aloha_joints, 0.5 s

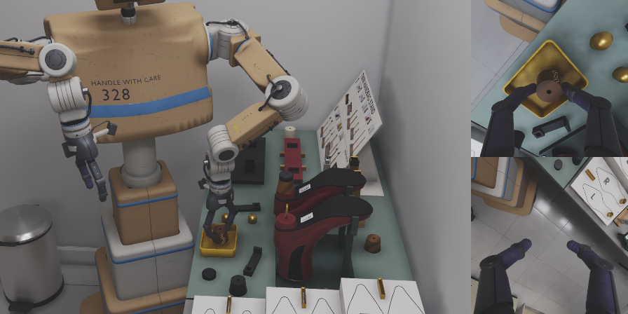R joints 122 27 -106 109 -71 23 158, 386 -169 341, 7 13 -99, 96 26 10, 57, tips 0 -37 146, 0 36 147. L joints 81 15 -126 111 -56 -22 118, 258 169 43, 0 0 -100, -43 90 0, 35, tips 0 26 146, 0 -26 146. Torso joints 548. Base. Camera 1560 -250 1106, -81 29 -51, 33 94 1
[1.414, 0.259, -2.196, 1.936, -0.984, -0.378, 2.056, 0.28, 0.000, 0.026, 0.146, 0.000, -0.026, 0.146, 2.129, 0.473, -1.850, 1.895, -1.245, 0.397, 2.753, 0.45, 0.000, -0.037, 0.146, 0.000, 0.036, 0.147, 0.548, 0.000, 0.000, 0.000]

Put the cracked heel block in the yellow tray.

[1.387, 0.257, -2.204, 1.906, -0.965, -0.392, 2.032, 0.17, 0.000, 0.024, 0.145, 0.000, -0.023, 0.146, 2.129, 0.474, -1.850, 1.895, -1.245, 0.397, 2.753, 0.45, 0.000, -0.037, 0.146, 0.000, 0.036, 0.147, 0.549, 0.000, 0.000, 0.000]
